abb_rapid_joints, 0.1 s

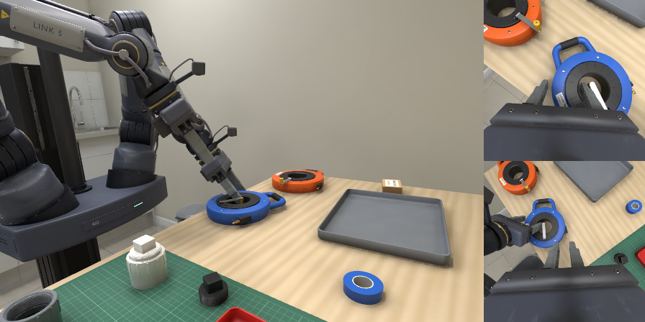R joints -2 28 25 98 -22 40 -17, 515 -29 171, 32 39 -86, 77 -64 -1, 19. L joints -53 46 -42 119 -66 14 107, 489 139 30, 51 22 -83, 39 -92 0, 64. Torso joints 441. Camera 853 -467 277, -49 85 -22, 87 49 -6
T_ROB_R: MoveAbsJ [-1.7,27.5,24.6,97.8,-22.5,39.8,-16.5], vmax, fine, tool0;
T_ROB_R: g_MoveTo 19.4;
T_ROB_L: MoveAbsJ [-53.4,46.2,-42.3,118.6,-66.1,13.7,106.9], vmax, fine, tool0;
T_ROB_L: g_MoveTo 64.1;
Set_torso [441.5];

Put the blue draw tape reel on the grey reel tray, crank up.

T_ROB_L: MoveAbsJ [-53.2,46.0,-41.9,118.4,-65.7,14.4,106.7], vmax, fine, tool0;
T_ROB_L: g_MoveTo 24.1;
